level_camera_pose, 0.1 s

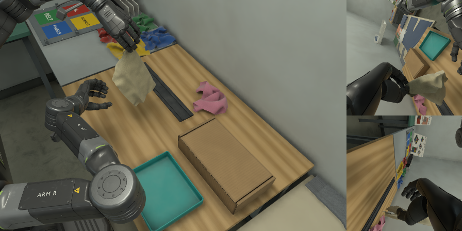R -231 653 636, 70 56 45, -53 -2 85, 35, tips 16 25 123, 21 73 125, 4 76 125, -13 75 122, -27 77 109. L -140 490 711, 39 90 21, -53 3 85, 0, tips 16 -44 122, 20 -58 126, 4 -57 125, -13 -52 122, -28 -53 109. Base. Camera 841, 0 76 65, 100 0 0
R442663409570556545447498585035t500500500i500500500m500500500r500500500l500500500 L465623428539590521447503585000t500500500i500500500m500500500r500500500l500500500 B500500500

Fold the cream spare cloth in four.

R444665409575543549446498584036t500500501i501500501m500499500r500498500l500498500 L465619428539590521447503585000t503476488i499518493m500508496r500499500
